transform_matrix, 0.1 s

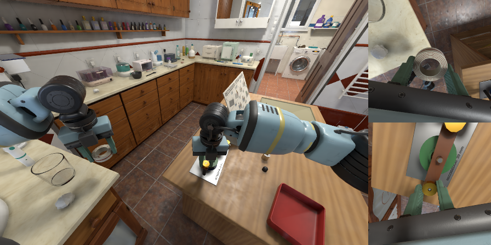R 501 -27 81, 0 0 -100, 17 -99 0, 27. L 430 317 161, 0 -1 -100, 63 -77 1, 56. Base. Head 9 37. Camera 213 13 486, 79 12 -60, 15 -99 0
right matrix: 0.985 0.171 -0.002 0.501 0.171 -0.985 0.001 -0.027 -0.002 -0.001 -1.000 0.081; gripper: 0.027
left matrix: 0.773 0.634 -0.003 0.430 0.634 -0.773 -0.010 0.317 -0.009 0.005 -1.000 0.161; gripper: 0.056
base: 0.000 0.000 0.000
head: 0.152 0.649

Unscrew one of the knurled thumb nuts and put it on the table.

right matrix: 0.793 0.609 -0.001 0.501 0.609 -0.793 0.000 -0.027 -0.001 -0.001 -1.000 0.082; gripper: 0.017
left matrix: 0.773 0.634 -0.003 0.430 0.634 -0.773 -0.009 0.317 -0.008 0.005 -1.000 0.161; gripper: 0.048
